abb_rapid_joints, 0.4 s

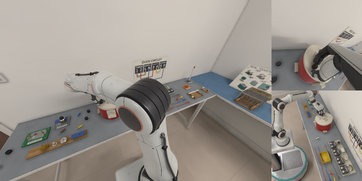R joints -31 10 98 -61 77 68, 606 182 178, 0 0 -100, 73 -69 0, 33, tips 21 39 177, 34 93 178, 9 94 178, -14 57 94, -31 55 85. Torso joints 384. Camera 21 124 682, 73 -30 -61, -38 -92 0
MoveAbsJ [-30.7,10.3,98.4,-61.2,77.2,67.6], vmax, fine, tool0;
g_MoveTo 33.0;
Set_thumb [21.0,39.0,176.9];
Set_index [34.0,93.1,178.1];
Set_middle [9.0,93.6,177.9];
Set_ring [-13.8,57.2,93.9];
Set_little [-30.6,55.4,84.5];
Set_torso [384.4];

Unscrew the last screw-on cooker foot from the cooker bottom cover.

MoveAbsJ [-32.0,22.5,82.1,-69.3,106.9,77.6], vmax, fine, tool0;
g_MoveTo 23.6;
Set_thumb [21.0,45.0,176.9];
Set_index [34.0,88.1,178.1];
Set_middle [9.1,88.6,177.9];
Set_ring [-13.9,57.4,93.2];
Set_little [-30.5,55.6,84.8];
